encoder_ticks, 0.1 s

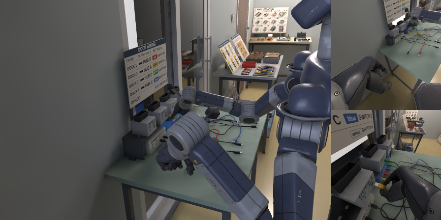R joints 25 53 -49 71 -6 -92 118, 667 -307 136, 56 2 -83, 0 -100 -2, 3, tips 17 33 124, 17 58 126, 7 45 62, -10 43 56, -22 42 51. L joints 84 63 -48 109 99 -101 3, 364 301 273, -16 -34 -93, -91 42 0, 14, tips 15 -26 124, 16 -68 126, 6 -43 74, -10 -41 66, -21 -39 59. Torso joints 552. Base. Camera 119 891 714, 41 -83 -38, -90 -42 -6
2336,2648,1486,2857,1974,1007,3387,3,17,33,124,17,58,126,7,45,62,-10,43,56,-22,42,51,3003,2759,1503,3286,3175,897,2081,14,15,-26,124,16,-68,126,6,-43,74,-10,-41,66,-21,-39,59,552,0,0,2048

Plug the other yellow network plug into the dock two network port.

2321,2660,1492,2837,1976,988,3392,0,20,47,120,19,43,120,7,45,62,-10,44,55,-22,42,51,3003,2759,1503,3286,3175,897,2081,14,15,-27,124,15,-68,126,6,-43,74,-10,-41,65,-21,-39,59,552,0,0,2048
